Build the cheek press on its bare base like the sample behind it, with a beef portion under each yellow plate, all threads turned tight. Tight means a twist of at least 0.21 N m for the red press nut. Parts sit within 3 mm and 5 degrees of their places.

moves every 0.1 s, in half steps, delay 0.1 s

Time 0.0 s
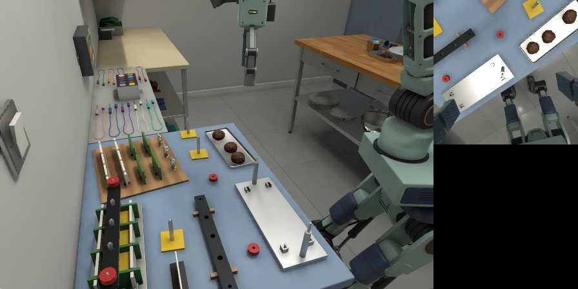C532 R519557427499600500504500600138e607497427

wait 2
R500502500e500492500
Re502482500
Re502474500
Re502468500
Re502466498
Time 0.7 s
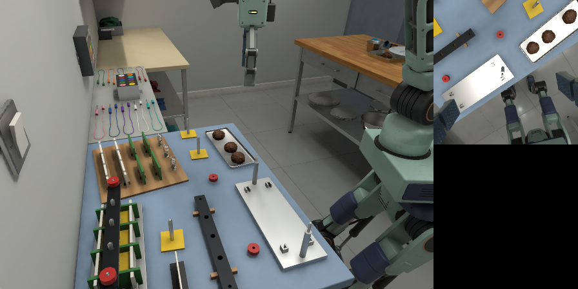C532 R519558427499600500504500600138e607494427

Re502462498
Re500460500
Re500460500
Re500462498
R500500500e498466498
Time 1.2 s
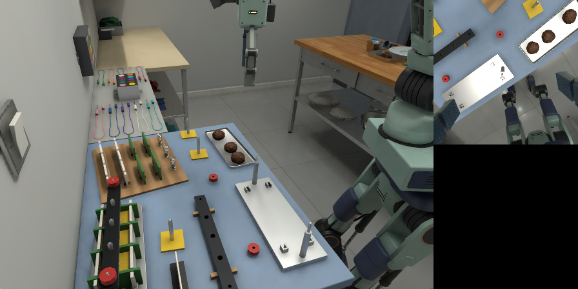C532 R519558427500600500504500600138e607484427

Re498472500
Re498478500
R500498500
hold
hold
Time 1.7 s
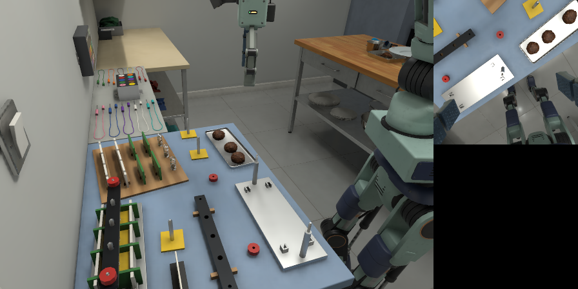C532 R519558427499600500504500600138e607477426

hold
hold
R501518508500504500500
R501540518500510500500
R499566528500516500500
R500586536500520500500
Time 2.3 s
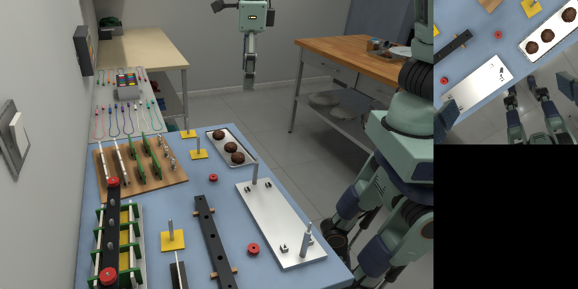C532 R519564430499600500509500600138e605478427

R499594540500522500500
R499600542500522500500
R499598542500522502500
R499598540500524502500
R501600543502524502500
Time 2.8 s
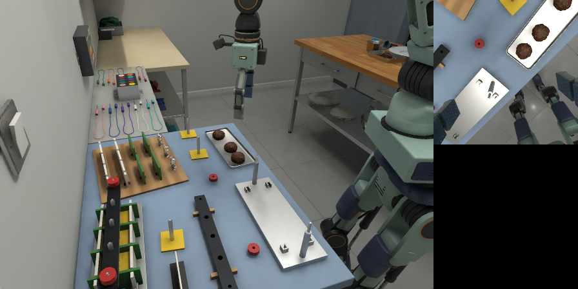C532 R519587440500600500527500596138e598481427

R499598542502522502500
R499594540500522500500
R499588538500520500460
R501574531502516502460
R500554522502512502460
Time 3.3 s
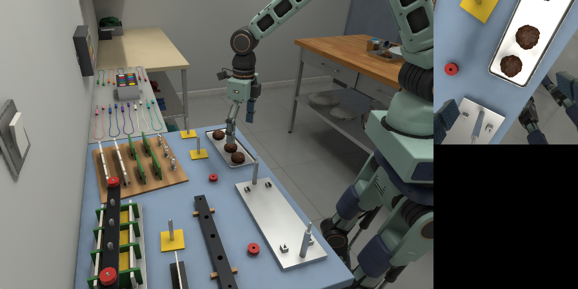C532 R519616452500600500548500588136e583491429

R502534514500510502460e478514500
R498520510500506500460
R500508502500502500460
R500502500500500500472
hold
